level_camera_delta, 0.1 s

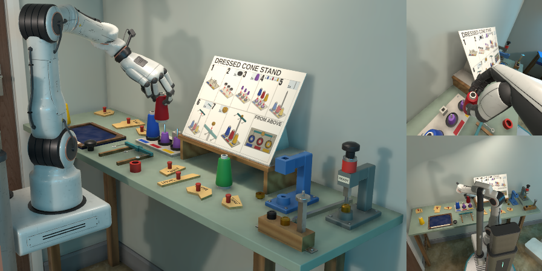R -152 482 2008, 24 91 35, 84 -1 -55, 31, tips 21 40 176, 34 93 178, 9 93 177, -15 61 80, -31 60 72. Base. Camera 1490, 0 30 96, 100 0 0

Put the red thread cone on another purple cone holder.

R505490547501483500485t502516496i499492498m500494498r500500500l501500500
